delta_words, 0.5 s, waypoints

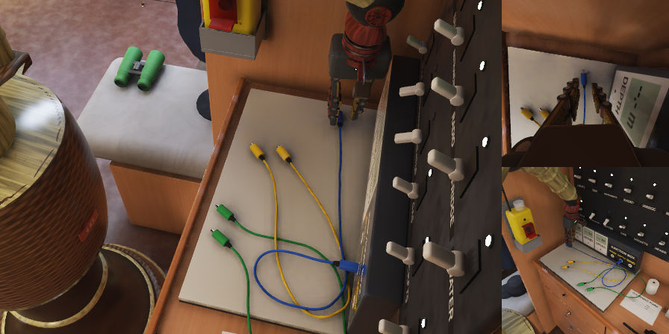R 175 701 652, 1 99 14, 100 0 -4, 26. Camera 1648, 0 80 59, 100 0 0

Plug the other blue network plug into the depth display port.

R left 2 down 25 away 5 tipaway 0
